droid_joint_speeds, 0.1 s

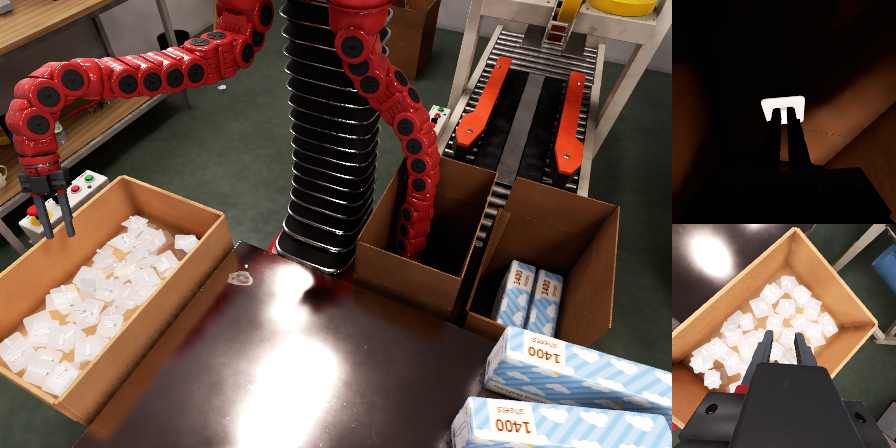R joints 1 32 6 4 16 -30 -53, 824 -217 1026, 40 21 -89, 64 -76 11, 30. L joints 103 16 -12 -11 -32 0 -33, 288 449 443, 29 7 -96, -33 94 -3, 7. Torso joints 648. Camera 1112 584 1731, -60 -28 -75, -43 90 0

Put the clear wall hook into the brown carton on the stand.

[0.00, 0.00, 0.00, 0.00, 0.00, 0.00, 0.00, 0.63, -0.01, 0.00, 0.00, 0.00, 0.00, 0.00, 0.00, 0.64, 0.000]
